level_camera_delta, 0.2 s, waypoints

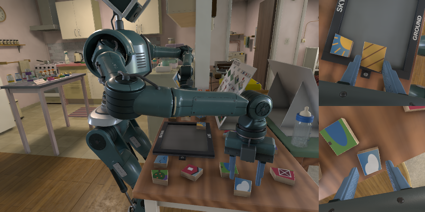R 217 354 418, 0 100 0, 90 0 -45, 53. L 117 326 865, -6 91 -42, -99 0 15, 41. Base. Camera 405, -2 32 95, 100 5 0

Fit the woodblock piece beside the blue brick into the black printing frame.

R500500500500500500501 L469499445498500501498 B500500500
